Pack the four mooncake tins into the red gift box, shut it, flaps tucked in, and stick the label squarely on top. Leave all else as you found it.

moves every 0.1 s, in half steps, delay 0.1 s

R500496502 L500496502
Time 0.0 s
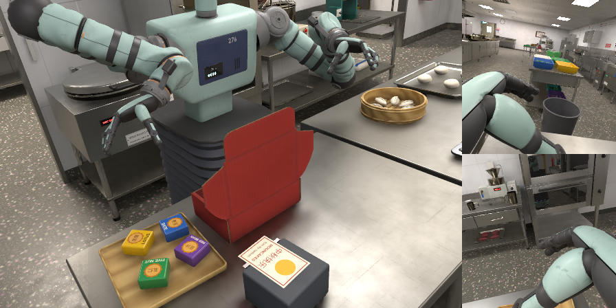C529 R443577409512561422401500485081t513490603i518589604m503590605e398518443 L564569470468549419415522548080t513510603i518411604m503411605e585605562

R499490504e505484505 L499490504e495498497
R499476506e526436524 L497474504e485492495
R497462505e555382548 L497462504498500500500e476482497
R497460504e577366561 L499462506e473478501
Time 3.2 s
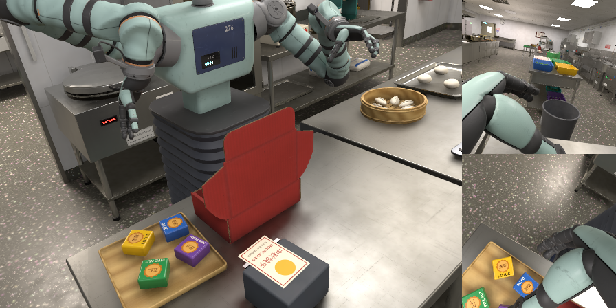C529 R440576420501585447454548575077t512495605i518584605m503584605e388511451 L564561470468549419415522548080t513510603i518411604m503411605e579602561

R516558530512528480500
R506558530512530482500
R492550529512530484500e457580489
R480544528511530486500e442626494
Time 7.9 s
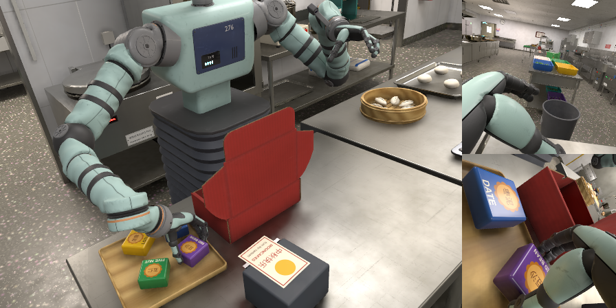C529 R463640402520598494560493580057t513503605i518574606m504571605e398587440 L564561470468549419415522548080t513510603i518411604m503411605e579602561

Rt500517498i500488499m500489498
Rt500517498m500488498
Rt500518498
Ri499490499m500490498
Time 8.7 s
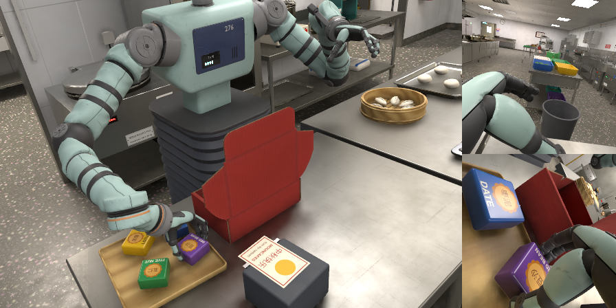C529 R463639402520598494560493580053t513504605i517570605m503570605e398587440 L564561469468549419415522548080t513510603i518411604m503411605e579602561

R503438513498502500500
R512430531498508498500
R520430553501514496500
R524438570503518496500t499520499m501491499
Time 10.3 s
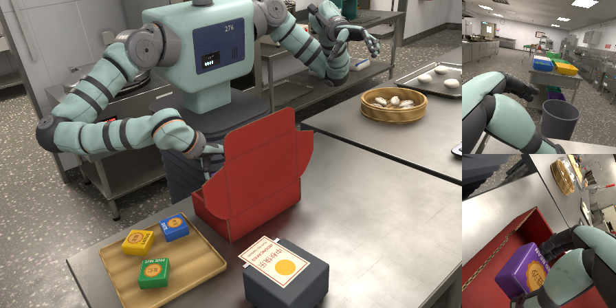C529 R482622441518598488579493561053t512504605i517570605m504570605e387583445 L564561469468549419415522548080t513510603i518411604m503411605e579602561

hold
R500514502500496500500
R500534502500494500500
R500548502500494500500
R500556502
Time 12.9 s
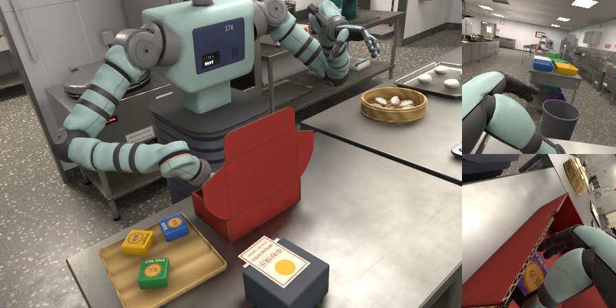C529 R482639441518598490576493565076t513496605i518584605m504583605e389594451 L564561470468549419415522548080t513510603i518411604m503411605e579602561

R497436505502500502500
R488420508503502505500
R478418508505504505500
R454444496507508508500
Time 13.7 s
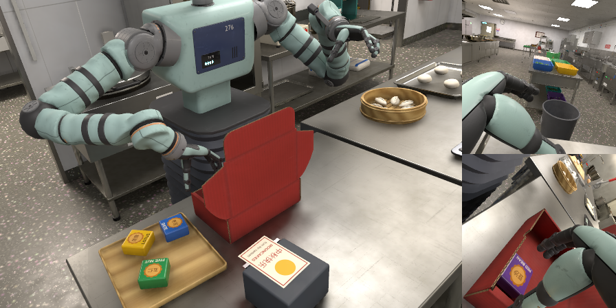C529 R467620437510599494581495558077t513495605i518584605m504583605e378574449 L564561470468549419415522548080t513510603i518411604m503411605e579602561

R434526443507512504500
R446536454509514504500
R462540466509514504500
R478528479507510504500
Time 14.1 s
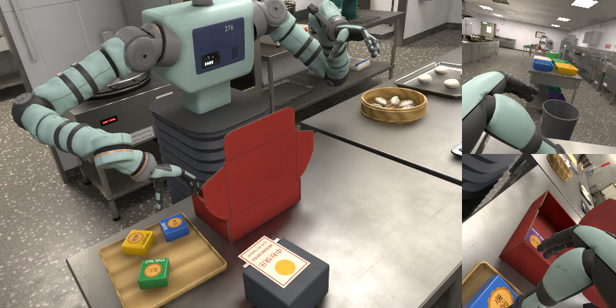C529 R453625425508600500587493549076t513495605i518584605m504583605e373572454 L564561470468549419415522548080t513510603i518411604m503411605e579602561

R489514492504506503500
R496506499
R500500502500502502500
hold
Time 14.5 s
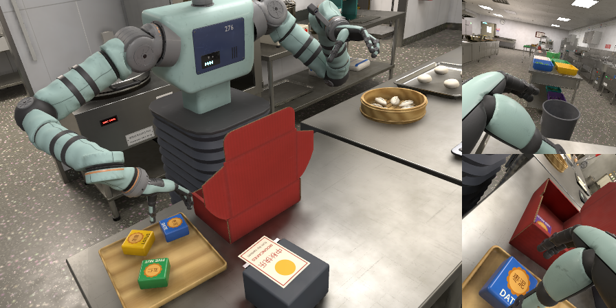C529 R450630422507600503589493544076t513495605i518584605m504583605e373574454 L564561469468549419415522548080t513510603i518411604m503411605e579602561

R500496502
R500498502t500501500i500498500m500498500
R500510502i500499500m500499500
R502522502t500508501i500495501m500497500
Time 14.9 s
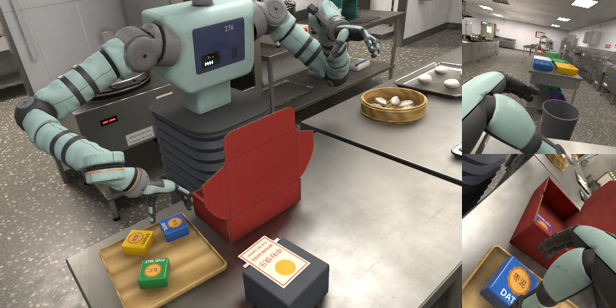C529 R450630422506600503590493544075t513495605i518583606m504582605e373574454 L564561469468549419415522548080t513510603i518411604m503411605e579602561

R502530502t500503500i500498500
R500534502t500505501i500496501
R500528502t500497499i500501499
R502518502t500502500i500499500m500498500
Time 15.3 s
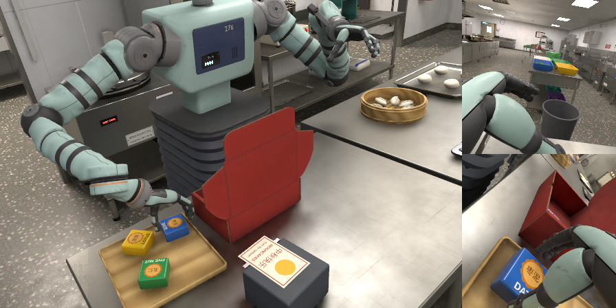C529 R450638422506600504590493544067t513500606i518579606m504580605e375579455 L564561469468549419415522548080t513510603i518411604m503411605e579602561

R502508502t500509501i500495501m500496500
R499500504t500499500i500500499m500499500
Rt500496499i500502499m500502500
hold
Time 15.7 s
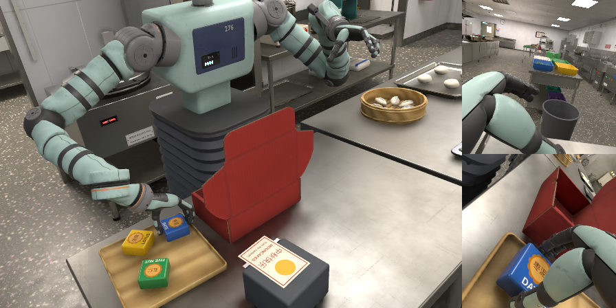C529 R450640422506600504590493544063t513503606i518577606m504578605e376581455 L564561469468549419415522548080t513510603i518411604m503411605e579602561

Rt500498499i500498500m500497500
Rt500505500i500491500m500490500
Rt500511500i500488500m500488500
Rt500511500i500488500m500488500
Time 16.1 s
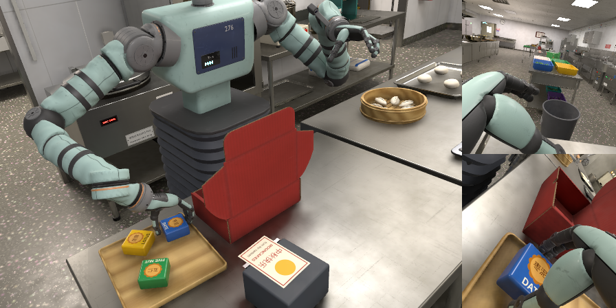C529 R450640422506600503590493544060t513502605i518573605m504573606e375581455 L564561469468549419415522548080t513510603i518411604m503411605e579602561

Rt500499500i500499500m500499500
Rt500507500i500496500m500499499
Rt500516500i500492500m500497499
Rt501523499i500488499m500494499
Rt501521499m500493499
Rt501521498i499486498m500492498
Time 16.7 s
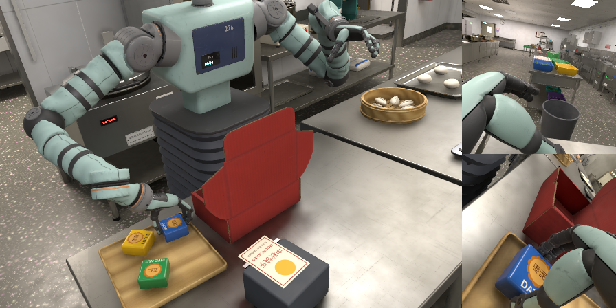C529 R450640422506600503590493544053t513505605i518570606m504570605e375580455 L564561469468549419415522548080t513510603i518411604m503411605e579602561

hold
Rm500492499
hold
R500490502
R502478502
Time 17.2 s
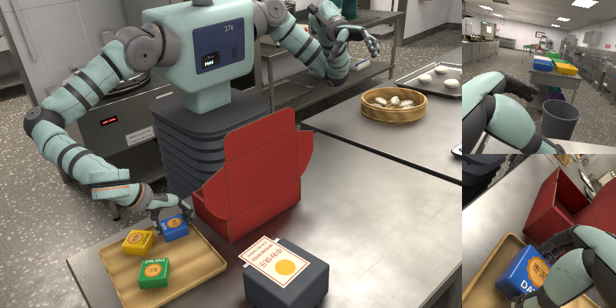C529 R450640422506600503590493544053t513504605i517569605m503570605e375580455 L564561469468549419415522548080t513510603i518411604m503411605e579602561

R505452505
R510428510500498500500
R526418522500496500500
R546420534500494500500
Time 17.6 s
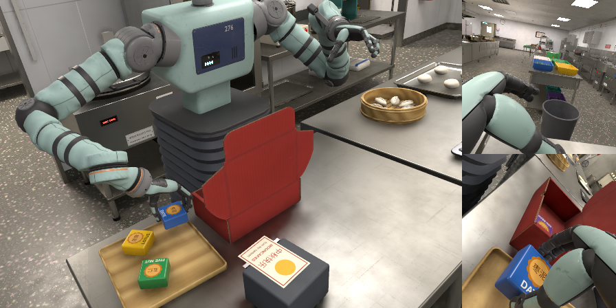C529 R452628423506600503589493545053t513504605i517569605m503570605e374574454 L564561469468549419415522548080t513510603i518411604m503411605e579602561

R564436546502492498500
R574454554502490498500
R582472558500488498500
R588484559502488498500
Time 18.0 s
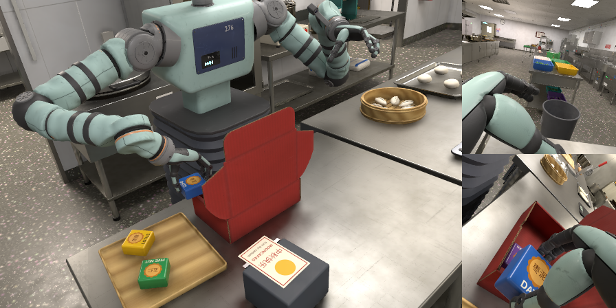C529 R466617433505600504586493551053t513504605i517569605m503570605e378569447 L564561470468549419415522547080t513510603i518411604m503411605e579602561

R588492559502490500500
R588496559502492500500
R590494560500492498500e586550469
R588496557498490498500
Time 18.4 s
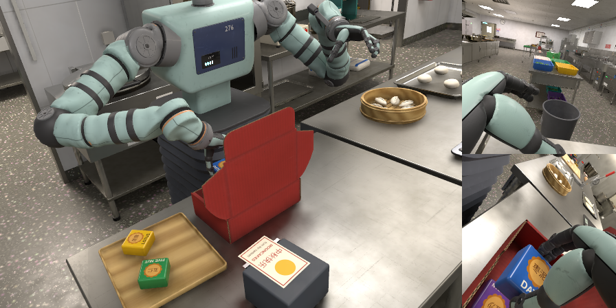C529 R488615447504600506582493557053t513504605i517569605m503570605e397579436 L564561469468549419415522547080t513510603i518411604m503411605e579602561

R572510548498492498500
R550526535498494498500
R527528520
R509520508
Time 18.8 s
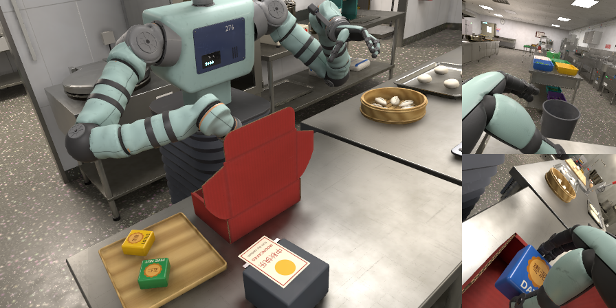C529 R499619454505600505579493561053t513504605i517569605m503570605e408585434 L565561470468549419415522548080t513510603i518411604m503411605e579602561

hold
R498500502
hold
hold
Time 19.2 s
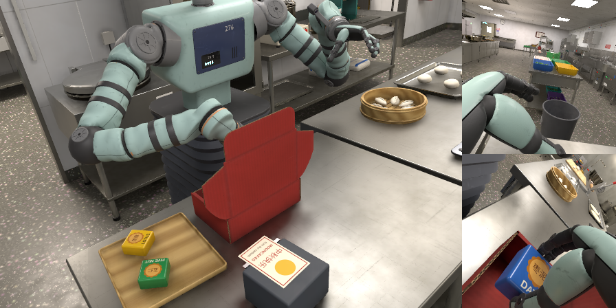C529 R500622455505600505579493561053t513504605i517569605m503570605e409588435 L564561470468549419415522548080t513510603i518411604m503411605e579602561

R499514504
R499534504500498500500
R499548504
R497556504
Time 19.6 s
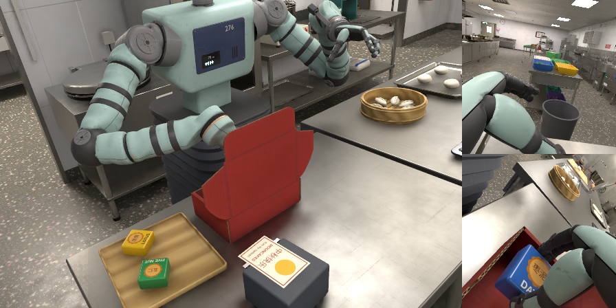C529 R500627455505600505578493562053t513504605i517569605m503570605e409590437 L565561470468549419415522548080t513510603i518411604m503411605e579602561

R499552504e501534525
R500542502
R500528502
R498514502
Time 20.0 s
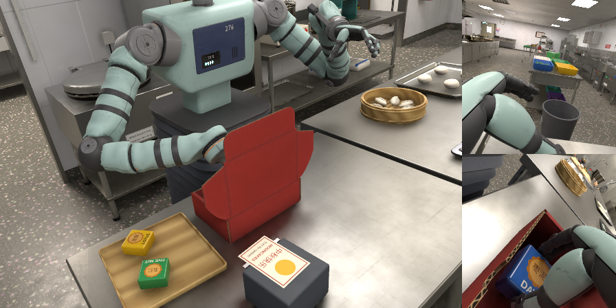C529 R500638455505600505578493562053t513504605i517569605m503570605e409596442 L565561470468549419415522548080t513510603i518411604m503411605e579602561

R498504502
R500500502
hold
hold
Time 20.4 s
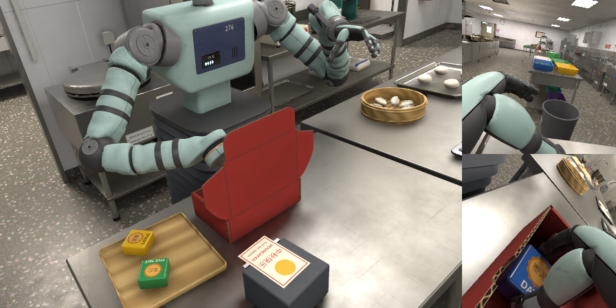C529 R500640455505600505578493562053t513504605i517569605m503570605e409598443 L565561470468549419415522548080t513510603i518411604m503411605e579602561

Rt500516499i500490499m500495499
Rt500505500i500497500m500498500
Rt500499500i500501500m500501500
Rt500499500i500501500
Rt500499500i500502500m500502500
Rt500498500i500502500m500503500
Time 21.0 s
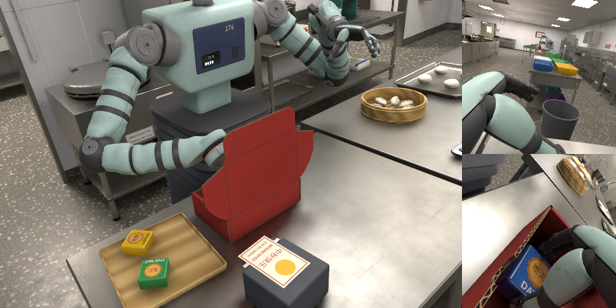C529 R500640455505600505578493562057t513502605i517571605m503571605e409598443 L565561470468549419415522548080t513510603i518411604m503411605e579602561

Rt500495500i500507500m500507500
Rt500491500i500511500m500512500
Rt500494500i500510500
Rt500499500
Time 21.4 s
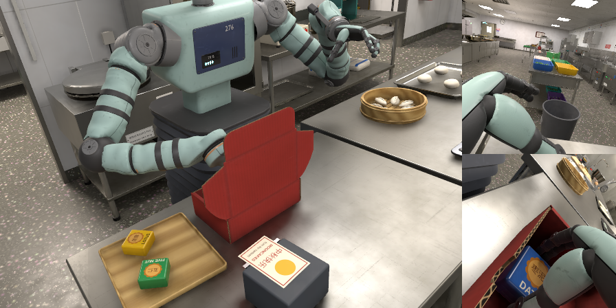C529 R500640455505600505578493562073t513495604i517580606m503581606e409597443 L565561470468549419415522548080t513510603i518411604m503411605e579602561

R500496502
R500488502t500501500
R498478500
R495454497
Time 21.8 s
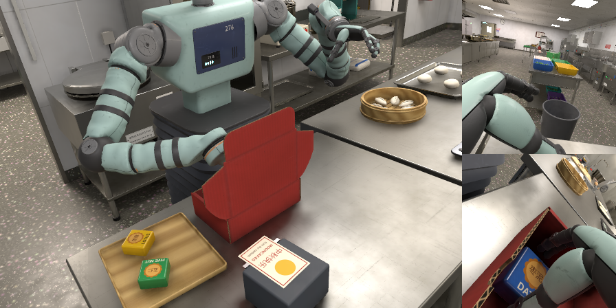C529 R500638455505600505578493562076t513495605i517584605m503584605e409597442 L565561470468549419415522548080t513510603i518411604m503411605e579602561

R488430491498502500500
R470422475496506499500
R454426458495508497500
R439452442491512496500e436452505
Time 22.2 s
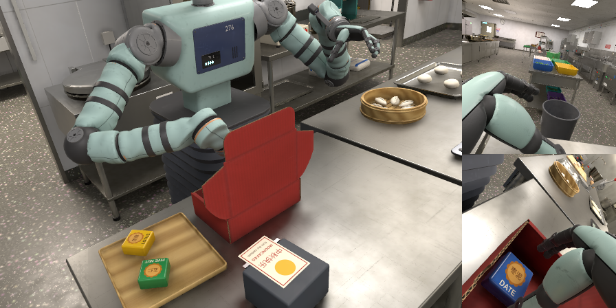C529 R495624451506600502580494560077t513495605i517584605m503584605e405589438 L565561470468549419415522548080t513510603i518411604m503411605e579602561

R431480430489514496500e428462522
R428494424489518496500e431464528
R431498420486520497500e437468530
R438498417484522499500
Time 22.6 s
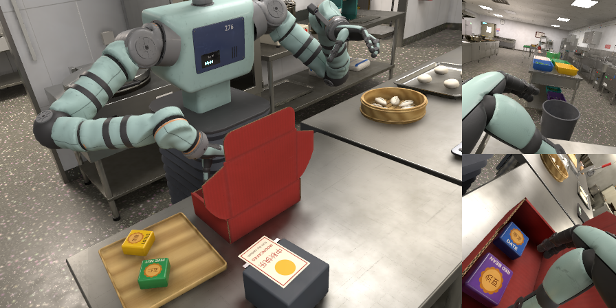C529 R480620435509599493587495550077t513495605i517584605m503584605e389578441 L564561470468549419415522548080t513510603i518411604m503411605e579602561

R442498414482524498500
R442500416480526498500
R437504419480526498500
R430512426482526498500
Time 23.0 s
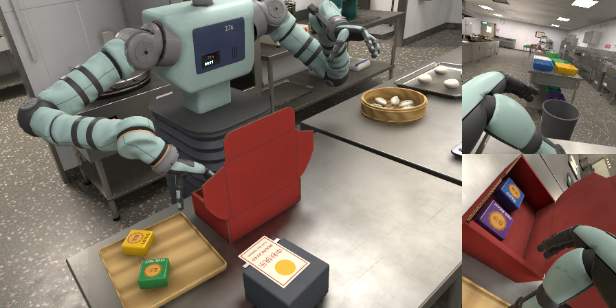C529 R467620416509597479594499534077t513495605i517584605m503584605e379573447 L565561469468549419415522548080t513510603i518411604m503411605e579602561

R422520435484528501500e469508539
R421526437484526501500
R430530436484524501500
R450528434488520499500
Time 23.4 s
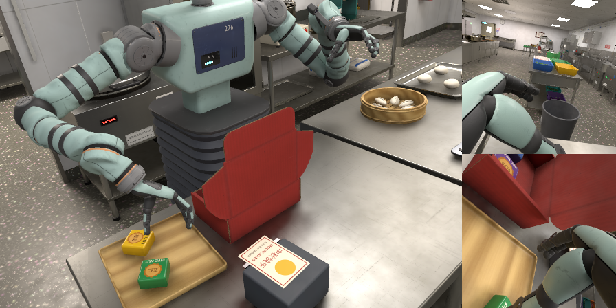C529 R450625400504594466599501515077t513495605i517584605m503584605e372574455 L564561470468549419415522548080t513510603i518411604m503411605e579602561

R472524439490516498500
R487516456492512498500
R495508476
hold
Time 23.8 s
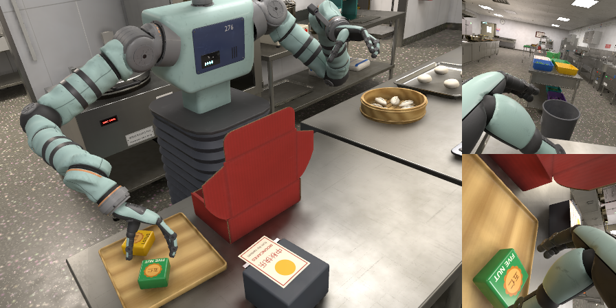C529 R445630388502592461600500505077t513495605i517584605m503584605e373579457 L564561469468549419415522548080t513510603i518411604m503411605e579602561

R500498500
hold
hold
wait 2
R502508502t500502500i500499500
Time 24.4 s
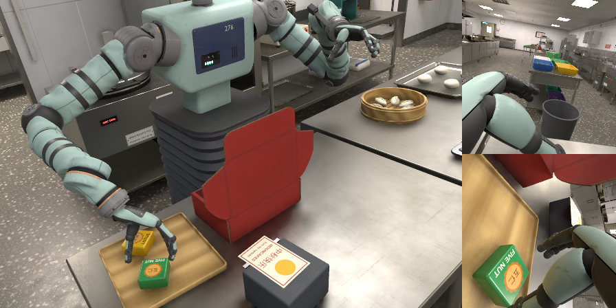C529 R444630387502592460600500504077t513495605i517584605m503584605e374579456 L564561469468549419415522548080t513510603i518411604m503411605e579602561

R502522502t500507501i500496501m500498500
R500530502t500502500i500499500m500499500
R500534502t500506501i500496501m500497500
R499528504t500497500i500501500m500499500
